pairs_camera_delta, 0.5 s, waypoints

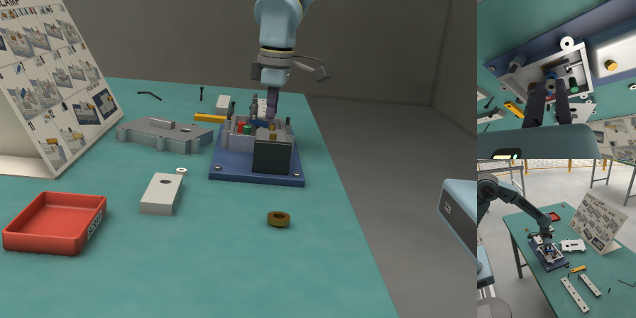R 62 -91 1040, -8 95 31, -21 29 -93, 16. Base. Camera 317, 8 -95 -31

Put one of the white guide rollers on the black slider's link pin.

position x=-1 y=+9 z=+3 grip=-10 | base forward=+0 left=+0 turn_left=+0.0
